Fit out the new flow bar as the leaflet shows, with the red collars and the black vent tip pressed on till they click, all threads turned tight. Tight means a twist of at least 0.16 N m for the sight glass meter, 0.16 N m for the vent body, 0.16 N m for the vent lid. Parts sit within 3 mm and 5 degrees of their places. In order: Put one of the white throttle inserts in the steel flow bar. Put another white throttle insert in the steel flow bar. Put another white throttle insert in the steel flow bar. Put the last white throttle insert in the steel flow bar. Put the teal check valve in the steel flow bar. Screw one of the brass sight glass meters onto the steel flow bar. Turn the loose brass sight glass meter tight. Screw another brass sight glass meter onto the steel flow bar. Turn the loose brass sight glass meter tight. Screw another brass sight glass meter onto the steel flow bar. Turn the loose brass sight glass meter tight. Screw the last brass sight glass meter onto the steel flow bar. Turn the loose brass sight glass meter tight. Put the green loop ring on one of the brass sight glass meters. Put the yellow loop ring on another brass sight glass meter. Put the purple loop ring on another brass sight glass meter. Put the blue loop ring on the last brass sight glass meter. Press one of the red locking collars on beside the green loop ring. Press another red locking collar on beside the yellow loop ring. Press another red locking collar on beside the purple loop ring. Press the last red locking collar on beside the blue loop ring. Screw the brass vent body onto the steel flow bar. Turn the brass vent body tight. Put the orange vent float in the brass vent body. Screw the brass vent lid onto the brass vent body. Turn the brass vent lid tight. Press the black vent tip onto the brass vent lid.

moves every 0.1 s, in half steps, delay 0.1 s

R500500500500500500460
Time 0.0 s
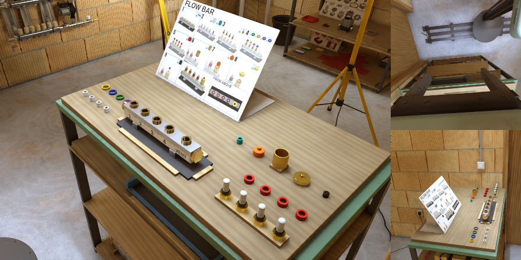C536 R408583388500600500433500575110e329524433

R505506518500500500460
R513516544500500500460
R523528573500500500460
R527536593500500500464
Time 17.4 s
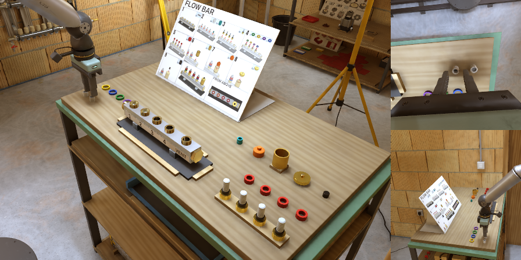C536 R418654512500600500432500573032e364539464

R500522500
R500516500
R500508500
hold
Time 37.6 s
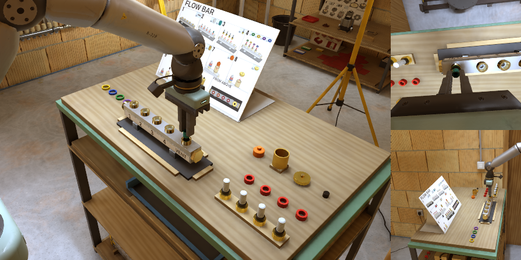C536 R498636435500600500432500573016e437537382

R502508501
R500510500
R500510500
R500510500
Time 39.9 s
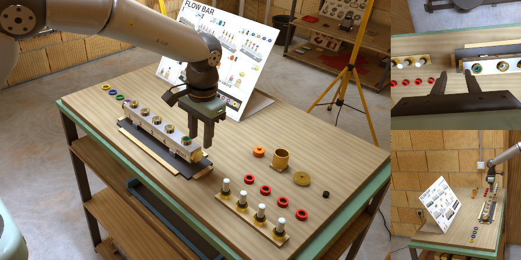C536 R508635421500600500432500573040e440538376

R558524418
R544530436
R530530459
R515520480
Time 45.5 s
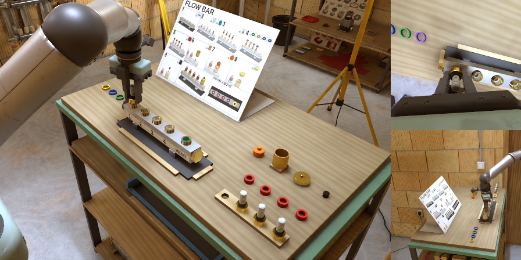C536 R459639478500600500588500453027e454555391

hold
hold
R500506500500548500500
R500506500500596500500
R500506500500614500500e472474514
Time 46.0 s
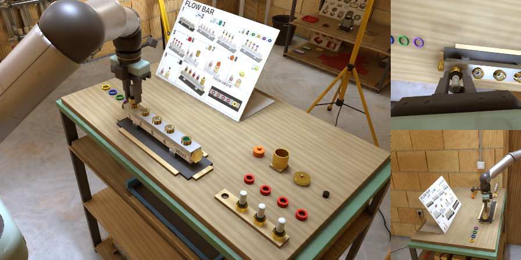C536 R459639478500600500574500433027e453554391

R501506498500616500500
R501506498500616500500
R501506498500616500500
R501506498500616500500
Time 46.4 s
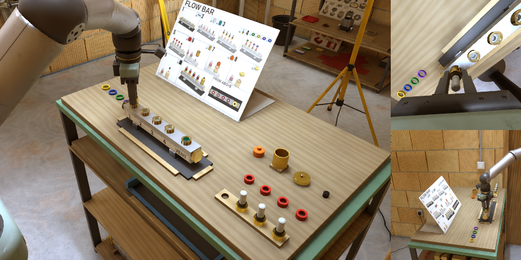C536 R459639478500600500497500400027e446548394

R501506498500616500500
R501506498500616500500
R501506498500616500500e472486514
R501506498500616500500
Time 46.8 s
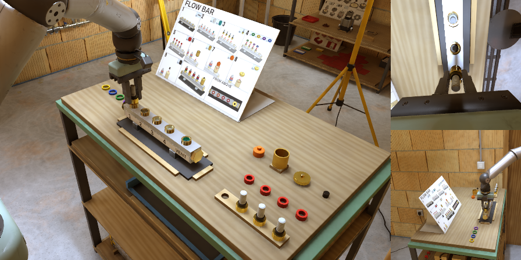C536 R459640478500600500422500437027e438542398

R501506498500616500500
R501506498500616500500
R501504498500616500500
R499504497500616500500
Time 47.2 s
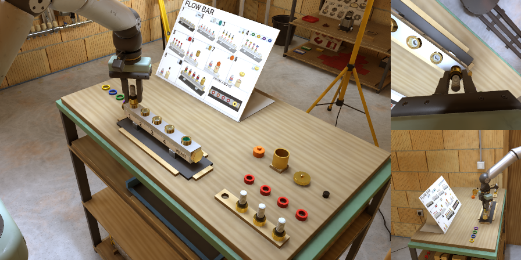C536 R459640478500600500402500519027e432540402

R499504497500616500500
R499504497500614500500
R499504497500614500500e481496515
R499504497500616500500
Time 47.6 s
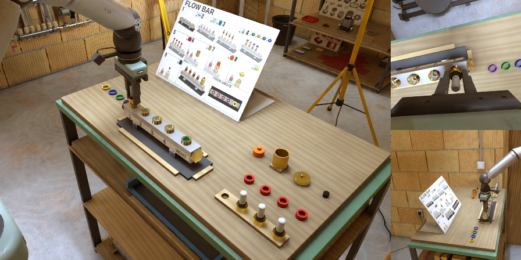C536 R459640478500600500451500587027e425538406

R499504497500616500500
R499504497500616500500
R498504499500616500500
R498504499500616500500
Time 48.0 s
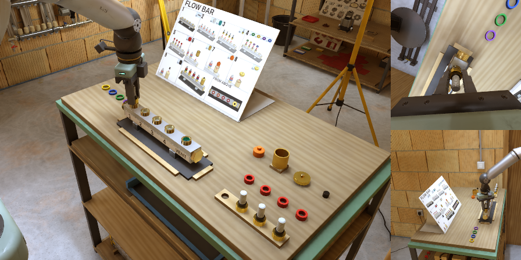C536 R459640478500600500535500594027e420537409

R498504499500616500500
R498504499500616500500
R500504500500616500500
R500504500500614500500e483502513
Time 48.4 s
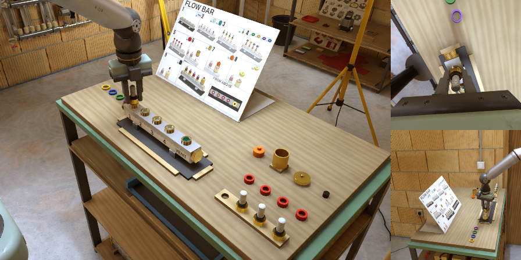C536 R459640478500600500594500534027e415536413

R500504500500612500500
R500504500500602500500
R500504500500586500500e471504524
R500504500500564500500e457508535
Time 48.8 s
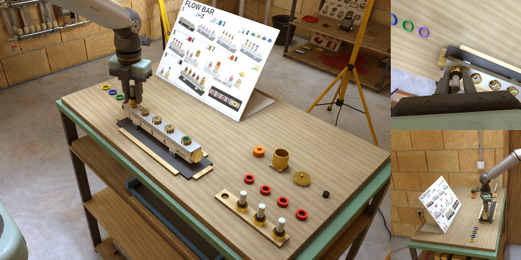C536 R459640478500600500591500458027e410536416

R500504500500542500500e449512540
R500502500500522500500
hold
hold
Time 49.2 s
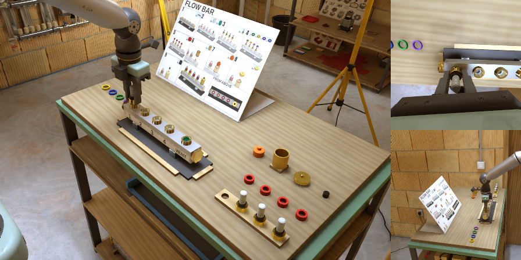C536 R459640478500600500576500435027e402538422

R500502500500500500511
hold
hold
hold
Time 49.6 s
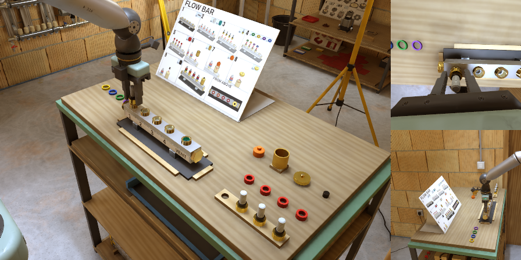C536 R459640478500600500576500435038e402538422

R500500500500492500500e494504506
R500500500500452500500e494504506
R500500500500410500500
R503500499500390500500
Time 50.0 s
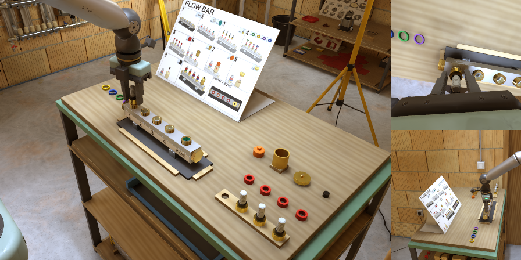C536 R458640478500600500590500456038e401539423

R503500499500386500500
R499500502500386500500
R500500500500386500500
R500500500500386500500
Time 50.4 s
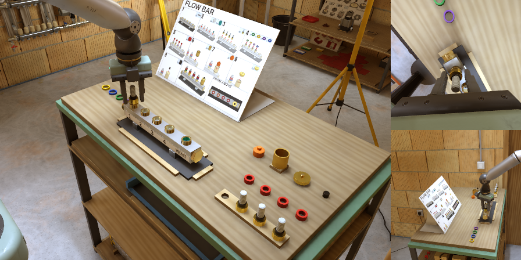C536 R459640478500600500592500539038e406537419

R500500500500386500500
R500500500500386500500
R500500500499386502500
R500500500499386502500
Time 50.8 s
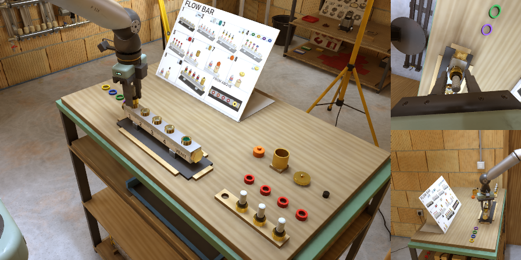C536 R459640478500600500529500596038e411536415

R500500500500388500500
R500500500500386500500
R500500500500386500500
R500500500499386502500
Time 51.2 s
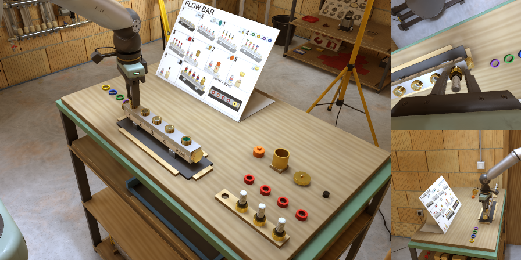C536 R459640478500600500456500590038e416536412

R500500500499386502500
R500502500500386500500
R500502500500386500500
R500500500500386500500
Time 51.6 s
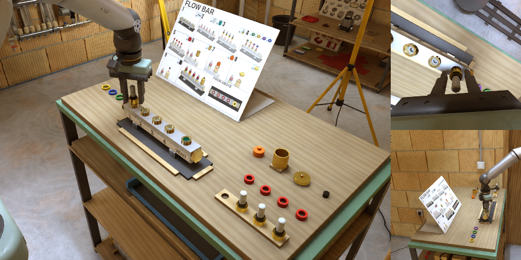C536 R459640478500600499401500513038e421537409

R500500500500388500500
R500500500500386500500
R500500500500386500500
R501500498499386502500
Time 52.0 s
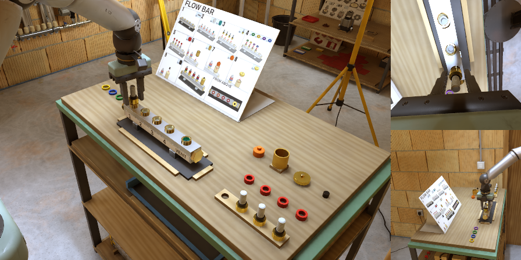C536 R459640478500600500426500433038e426538406

R501500498499386502500
R502500501502386501500
R500500500502386501500
R498500499500386500500
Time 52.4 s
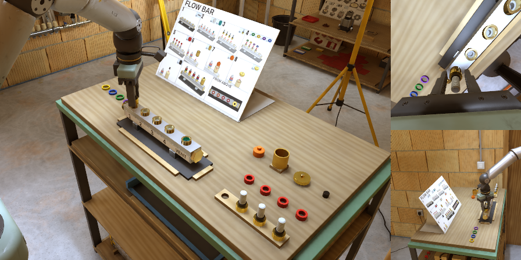C536 R459640478500600500503500400038e432540402

R500500500500390500500e540520479
R500500500500402500500
R502500501500416500500
R499500502500438500500
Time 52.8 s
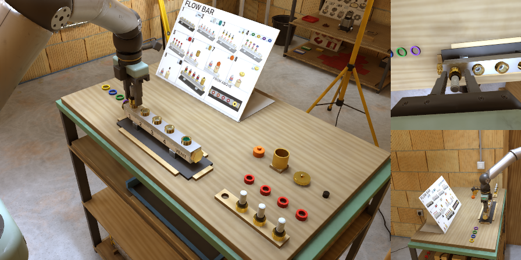C536 R459640477500600500573500431038e440544398

R500502500500460500500
R500500500500480500500
R500500500500494500500
R500500500
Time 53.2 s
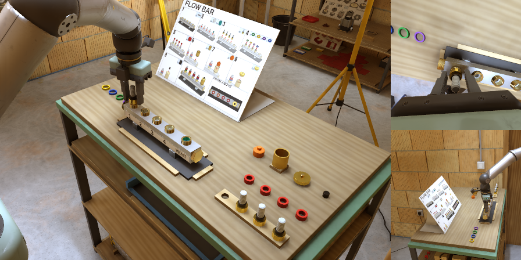C536 R459640478500600500588500453038e443545396

hold
R500500500500500500462
hold
hold
hold
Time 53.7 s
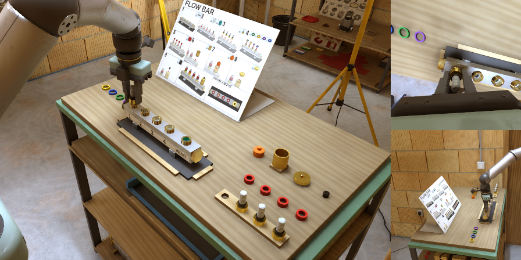C536 R459640478500600500588500453026e443545396

R500500500500508500500
R500500500500548500500
R500500500500592500500
R500500500500612500500
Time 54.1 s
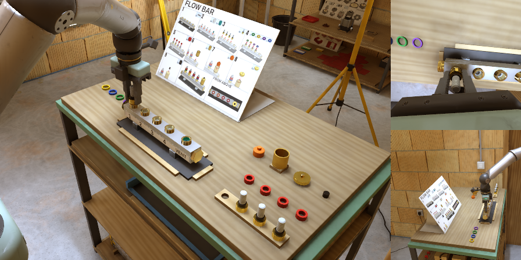C536 R459640478500600500574500432026e441545397

R500500500500614500500
R500500500500614500500
R500500500500614500500
R501500498500614500500
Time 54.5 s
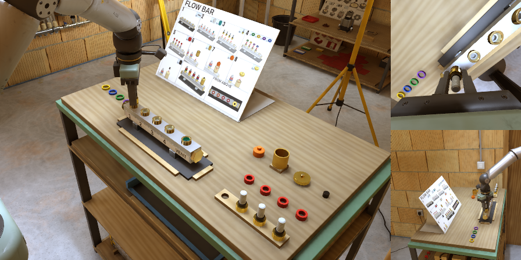C536 R459640478500600500496500400026e434541401

R501500498500614500500
R501500498498614499500
R501500498498614499500
R501498498498614499500
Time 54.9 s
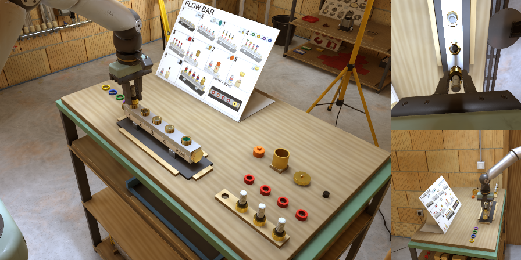C536 R459640478500600500421500438026e428538405

R501498498498614499500
R501498498498614499500
R501498498498614499500
R501498498498614499500
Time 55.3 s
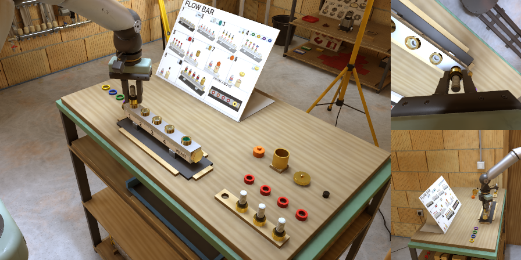C536 R459640478500600500402500520026e422537408

R501498498498614499500e484498512
R499498497498612499500
R499498497500614500500
R499498497500614500500
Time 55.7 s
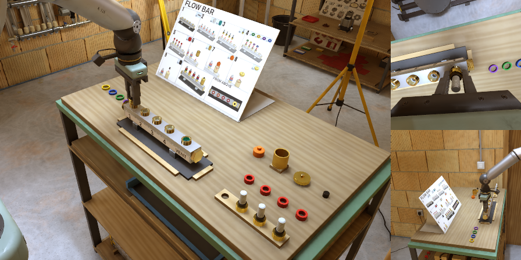C536 R459640478500600500451500587026e417536411

R499498497499614502500
R498498499499614502500
R498498499500614500500
R498498499500614500500
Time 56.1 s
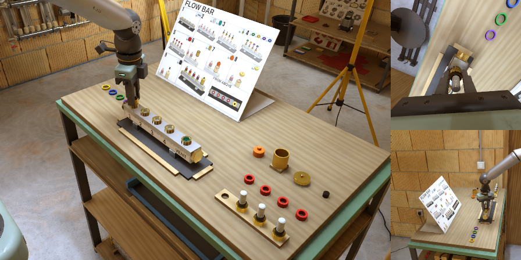C536 R459641478500600500536500593026e412536414

R498498499500614500500
R500498500500614500500
R500498500500614500500
R500498500500614500500
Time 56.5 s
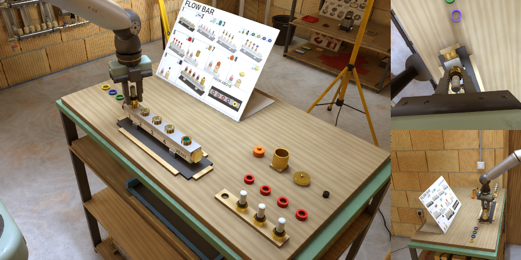C536 R459641478500600500594500534026e407537418

R500496500500612500500
R500496500500598500500
R500496500500582500500
R500496500500562500500
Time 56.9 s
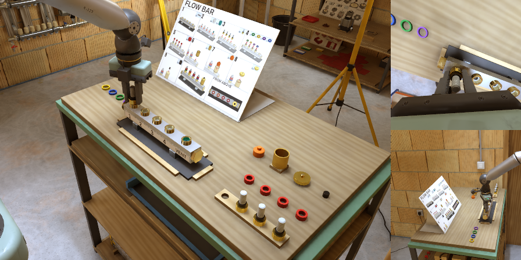C536 R459641478500600500590500457026e402538422

R500496500500542500500
R500496500500522500500
hold
hold
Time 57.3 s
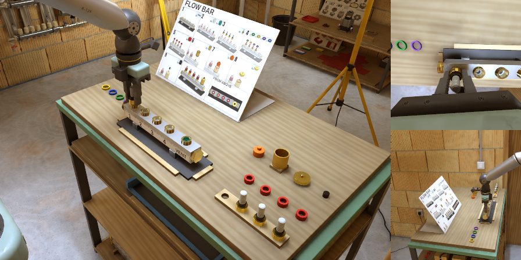C536 R459641478500600500576500434026e400539424

hold
hold
R500494500
R500492500
hold
hold
R500500500
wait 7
R500500500500500500512
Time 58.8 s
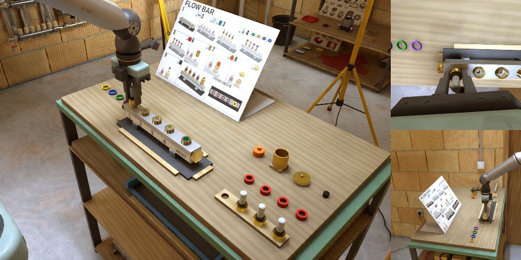C536 R459641478500600500576500435026e400539424

hold
hold
hold
R500500500500488500500
R500496500500446500500
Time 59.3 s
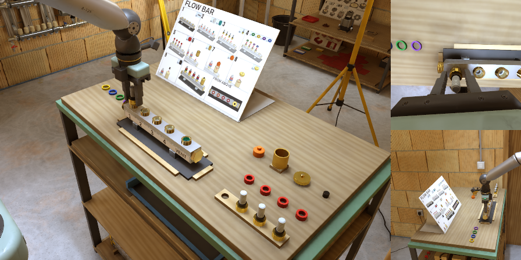C536 R459641478500600500576500435038e400539424

R500492500500406500500
R500494500500390500500
R500500500500388500500
R500500500499386502500
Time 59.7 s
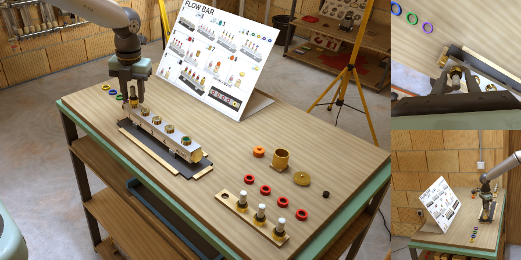C536 R459640478500600500599500488038e403537421

R500500500499386502500
R500500500500386500500
R498500499500386500500
R500500500500386500500
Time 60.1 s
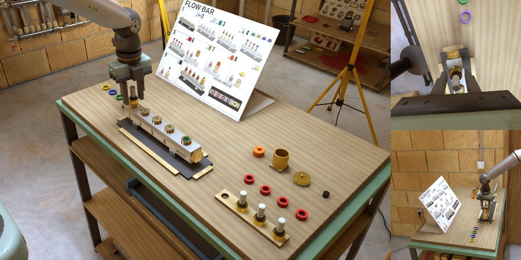C536 R459640478500600500580500560038e409537417

R500500500499386502500
R500500500499386502500
R500500500502386501500
R500500500502386501500
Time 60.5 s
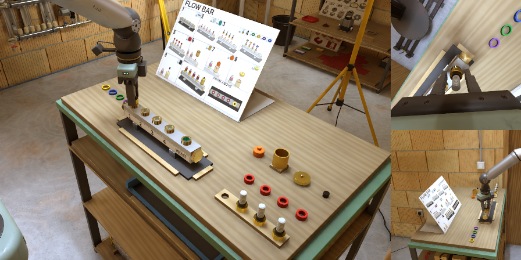C536 R458640478500600499495501600038e413536414

R500500500500386500500
R500500500500386500500
R500500500500388500500
R500500500500386500500
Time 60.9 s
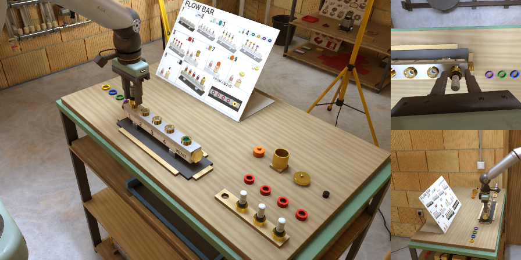C536 R458640478500600500421500561038e418536410

R499500502500386500500
R500500500500386500500
R500500500500386500500
R500500500500386500500
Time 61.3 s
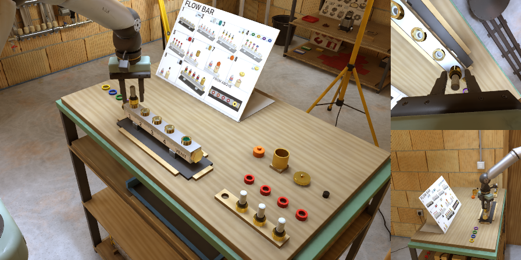C536 R458640478500600500402500479038e424537407

R500500500500386500500
R500500500500386500500
R500500500500386500500
R500500500500386500500e536514480
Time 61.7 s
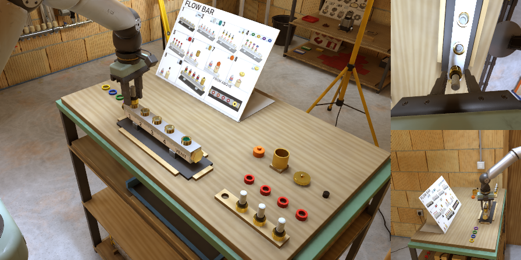C536 R458640478500600500453500412038e429539403

R501500498500386500500
R503500499500388500500
R500500500500390500500
R499502502500402500500
